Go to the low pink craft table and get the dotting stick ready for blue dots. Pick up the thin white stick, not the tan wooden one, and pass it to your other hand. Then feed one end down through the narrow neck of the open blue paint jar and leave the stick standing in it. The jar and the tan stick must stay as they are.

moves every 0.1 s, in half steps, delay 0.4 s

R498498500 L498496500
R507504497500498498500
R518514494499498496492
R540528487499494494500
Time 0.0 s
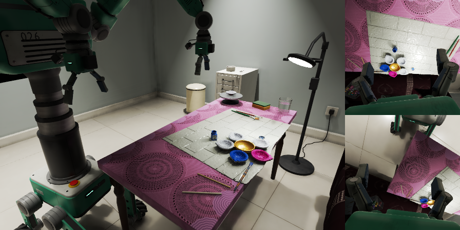C522 R439547394500600500545500589116e408444333 L538547482500600500545500589116e478433495

R560542481498492491486
R575554477496490489500
R582560476497488487494
R586560475497486487500
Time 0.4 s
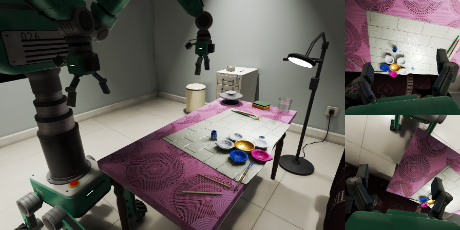C522 R444551393502600499543500590115e410447333 L538547482500600500545500589116e479433495

R586560475497488487494
R586562475497488487500
R586562475497488485494
R586560475497488485500
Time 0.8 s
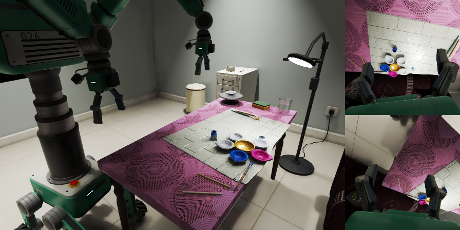C522 R461563388509600498535499594096e418457334 L539547482500600500545500589116e478433495

R586560475495488485494
R586560475495488485500
R588560476497486485494
R588560474497486485500
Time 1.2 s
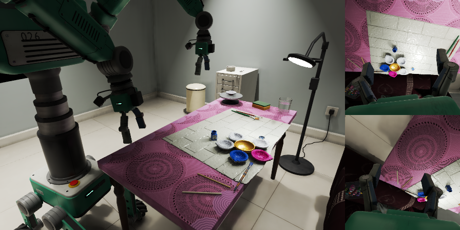C522 R479577383518598497527498596083e424470337 L539547482500600500545500589116e478433495

R586560475497488485495
R584558477497488485500
R579556478497488487500
R566546481496492489500
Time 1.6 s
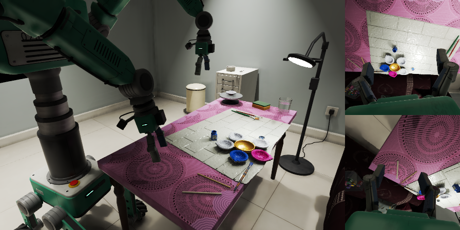C522 R500592377528596497516499599067e429485340 L539547482500600500545500589116e478433495

R546530486498494489500
R527514492
R509502496499498496497
R500498500
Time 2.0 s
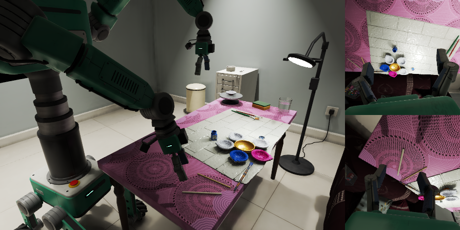C522 R514603373534594497509500600066e432502346 L539547482500600500545500589116e478433495

hold
hold
hold
hold
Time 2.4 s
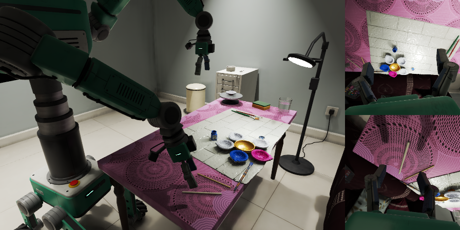C522 R518605372537593497507500600063e432506348 L539547482500600500545500589116e478433495

hold
R496494499
R496492499
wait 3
R496500499499500494497
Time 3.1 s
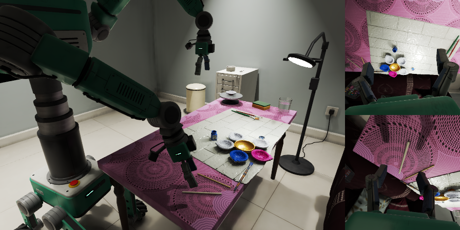C522 R518605372537593497508500600063e432505348 L539547482500600500545500589116e478433495

R496506499500500490487
R498514500498500481500
R496520499498502475476
R496522501499500471500
R494524501499500471490
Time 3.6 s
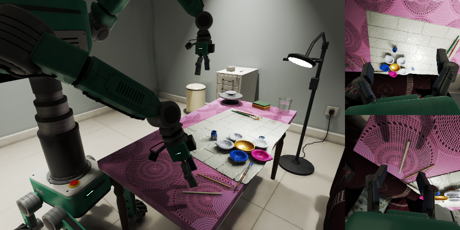C522 R518605372540592497508500600063e432505347 L539547482500600500545500589116e478433495

R493526503499500469500
R496524501499500469495
R498522500498500473500
R498520500499500479500
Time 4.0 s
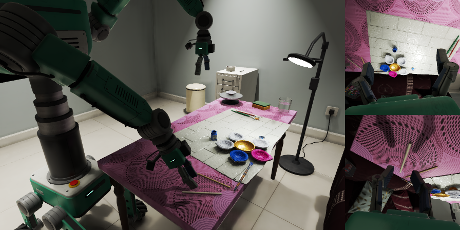C522 R518610372555583495508500600034e432507347 L539547482500600500545500589116e478433495

R498520500499500487500
R498522500499500494500
R498514500
hold
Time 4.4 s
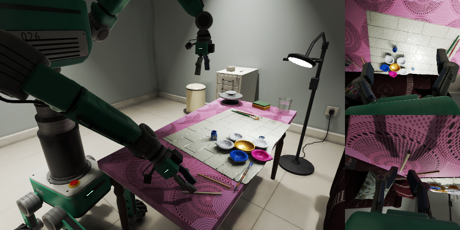C522 R517616372570571494508500600023e427519342 L539547482500600500545500589116e478433495

R498502500
hold
R498502500500500500490
R498502500500500500490
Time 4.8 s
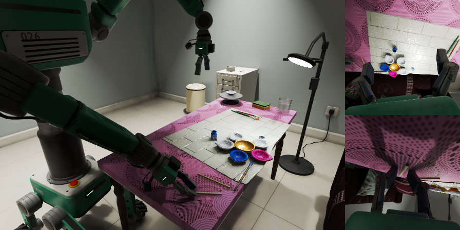C522 R517619372573568494508500600023e426523342 L538547482500600500545500589116e478433495

R498502500500500500490
hold
R499500498500500502486
hold
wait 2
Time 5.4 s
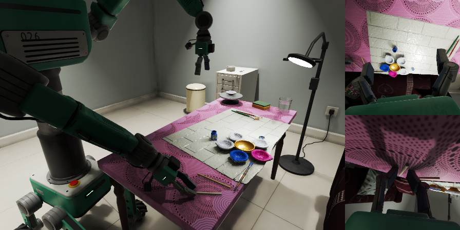C522 R517619372574567494508500600013e426524342 L538547482500600500545500589116e478433495

hold
hold
L497496497500500500497
R498486500 L493500488496500499500
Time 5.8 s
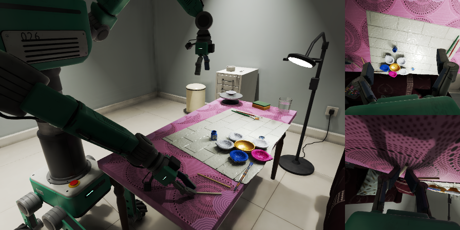C522 R517619372573568494508500600006e426523343 L538547482500600500545500589116e478433495

R498466500 L485504476490502500489
R491438502501496494500 L475512457480504499500
R480420508502492490500 L465518438471504501488
R468426515504486482500 L460524425467504500500
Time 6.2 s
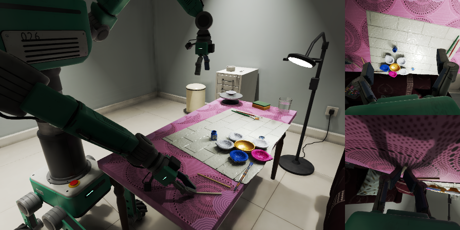C522 R517619372573568494508500600006e426523342 L538547482500600500545500589116e478433495

R458442523506480475500 L457526420463506501492
R450456527507476469500 L456526418461506501500
R450458529506474466500e441546439 L456524418461506501491
R448458529506474466500 L454526417461506501500
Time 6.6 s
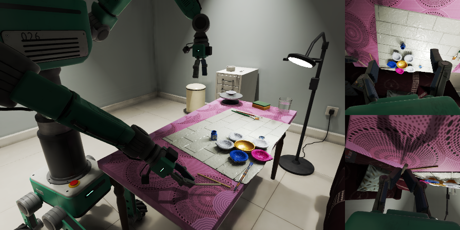C522 R515607373576565497504499600006e424514333 L533551471499599484547515587096e481434503

R446458528508474467500 L454526417461506501492
R448458529508474467500 L455526420461506501500
R448460529508474467500 L455526420461506501491
R448460527508476467500 L456526418461506501500
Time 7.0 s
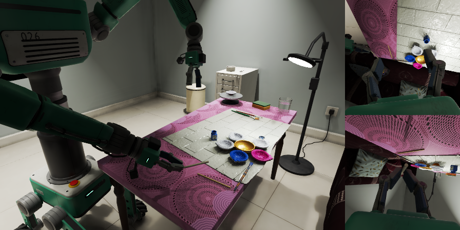C522 R503597380588545515485496599006e413520321 L523558452496589455551540576078e487443515

R449462525505478468500 L456526418461506501492
R460470519504482474500 L455524420461506501500
R472478516504486482500 L455524422459506501492
R484488508502492490500 L458524424461504501500
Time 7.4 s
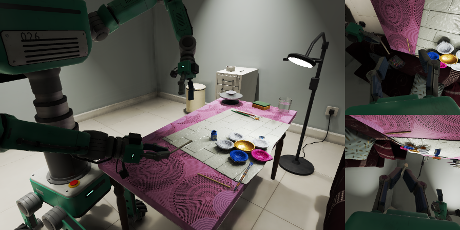C522 R494590385591526531469497595006e401527313 L515563437493576436553557562061e496463526

R493492503501496496500 L463524430463504501497
L470518444471502501500
R498498500 L478512462480502499500
L486504480488500499500
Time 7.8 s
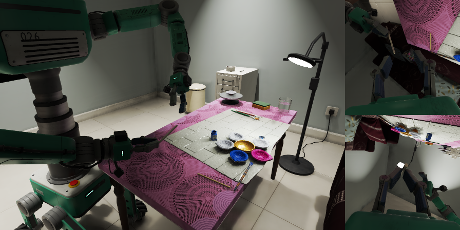C522 R487584389590511542458500591006e397530311 L506569420489556418555572542044e500492532

L492502492494500501500
hold
hold
hold
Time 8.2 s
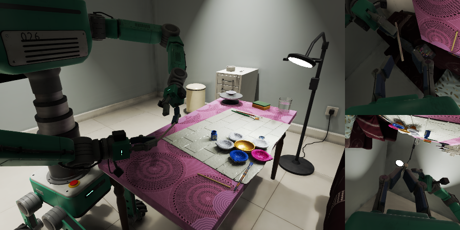C522 R487584389590510543457500590006e397530311 L500573410487541410555579527041e498511533

hold
L496496499
L494494499
hold
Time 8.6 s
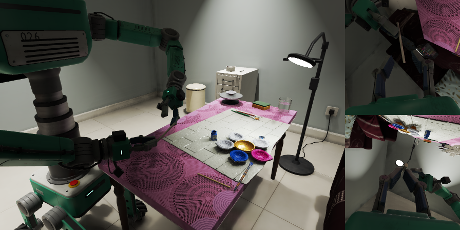C522 R487584389590510543457500590006e397530311 L500573409487539409554580526041e498512533

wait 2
L498502483500500500495
L496510466500502500488
L493516451
L492518447502502500500
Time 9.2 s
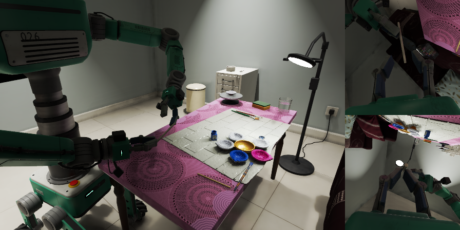C522 R487584389590510543457500590006e397530311 L500573409487539409554580526041e498512533

L491516453
L492512465
L496506483
hold
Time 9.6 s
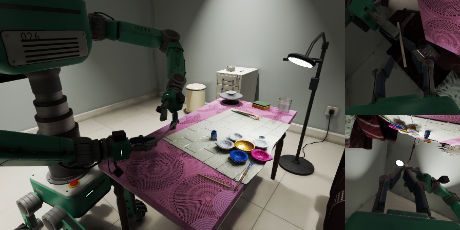C522 R487584389590510543457500590006e397530311 L499576402485539409554580526035e499515524

L498496500
L498496500500500498471
hold
L498498501500500500500
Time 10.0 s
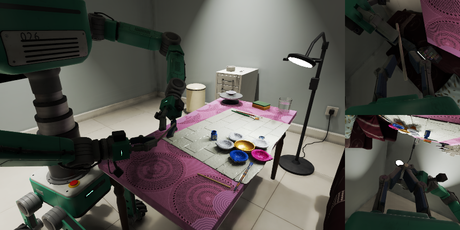C522 R487584389590510543457500590006e397530311 L498578396485540409554580526029e500517519

hold
hold
L498496500
hold
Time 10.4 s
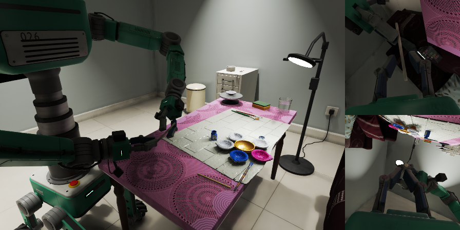C522 R487584389590510543457500590006e397530311 L498578395485540409555579526025e500517519

hold
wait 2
L500496502
hold
hold
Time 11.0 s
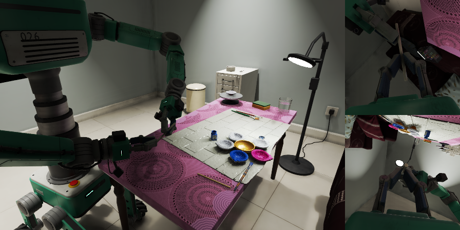C522 R487584389590510543457500590006e397530311 L498578396485540409555580526006e500517519

R498496500500500500529
hold
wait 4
R490496498
R480492491e482502488
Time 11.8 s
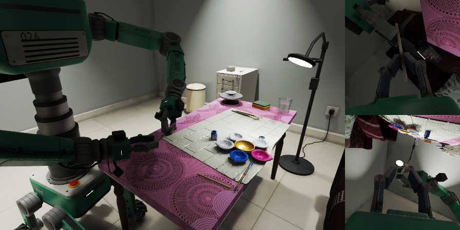C522 R487584389590510543457500590035e397529311 L498578396485540409555580526006e500517520

R461484481
R441476472
R428472466 L503496507500498498500
R424472466 L510498519504496493500
R433476470 L522500536509494488500
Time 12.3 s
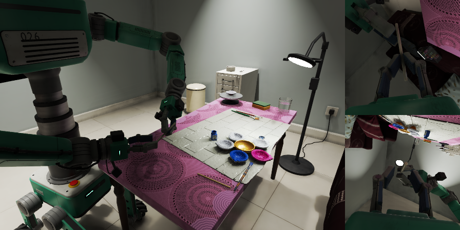C522 R484583388590510543457500590035e393529308 L498578396485540409555580526006e500517520

R450482478e452490476 L534502555515492481500
R472488487 L543504572518490477500
R487492495 L549504581519488474500
L550504584519488472500
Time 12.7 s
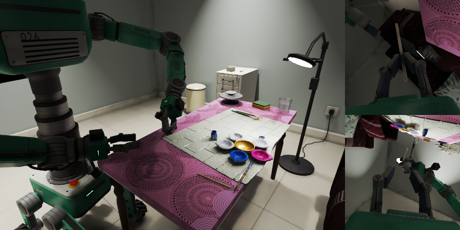C522 R468578380590511542457500590035e381524299 L501578399489543410558576530006e500514522

L552504586521488472500
L552504584521486474500
L552504584521486472500
L550504584521486472500
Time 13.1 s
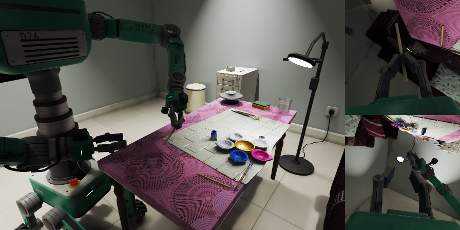C522 R464577378590510543457500590035e377523297 L509580413503553415566562542006e500504531

L552502584521486472500e489470528
L552502584521486472500
L552504584521488472500
L549502581521488474500
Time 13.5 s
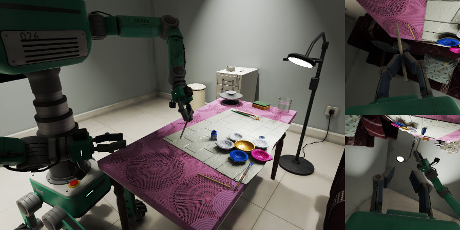C522 R464577379590510543457500590035e377523297 L521581431523562425572541556006e498494538

L546502577518488476500
L538500565516490477500
L528500548512492484500
L516498526509494490500
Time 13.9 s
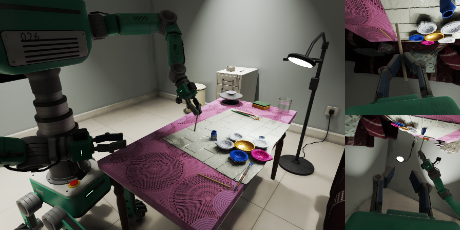C522 R464577379590510543457500590035e377523297 L532582449542565437572518567006e495489545

L505498512
hold
hold
hold
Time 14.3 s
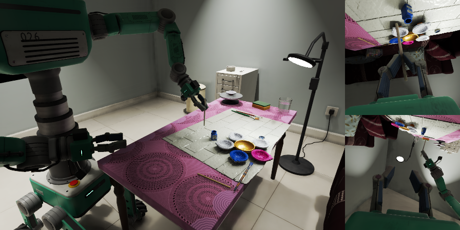C522 R464577379590510543457500590035e377523297 L540583461555564447569501572006e494488548

L512502491
L528506484502500500500
L540512479504500501500
L542514479504500501500
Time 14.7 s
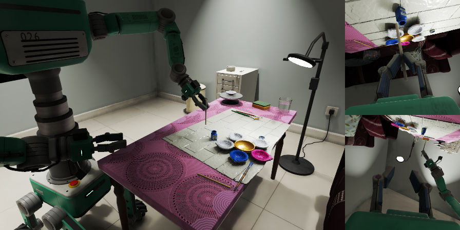C522 R464577379590510543457500590035e377523297 L540583462556564448569500573006e494488548

L528520484e513520470
L512526493e508530481
L502528500e504528493
L500528502e504530493
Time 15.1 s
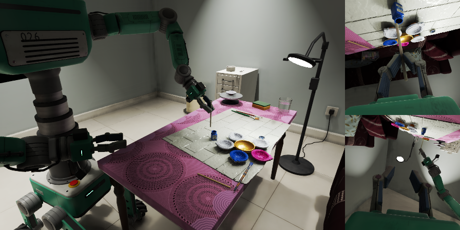C522 R464577379590510543457500590035e377523297 L548586458556566449569499573006e497489540

L498528500e502532492
L498528500e502530492
L498526500e502528490
L496526501e502526490
